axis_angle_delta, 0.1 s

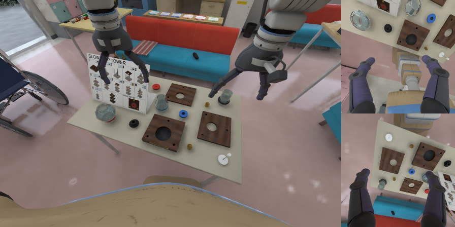R 369 -178 370, 0 0 -100, 0 100 0, 126, tips 0 -74 146, 0 74 147. L 404 173 382, -3 0 -100, 13 -99 0, 110, tips 0 64 146, 0 -63 147. Base. Head 4 54. Camera 95 5 634, 58 4 -81, 7 -100 0

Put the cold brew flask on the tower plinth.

right position: 0.0 0.0 0.0
left position: 0.9 -0.4 -1.1; rotation: -0.05 0.20 0.98 12.3; gripper: 9.5; thumb: 0.0 -0.7 0.0; index: 0.0 1.1 0.0
head: 0.0 -0.1
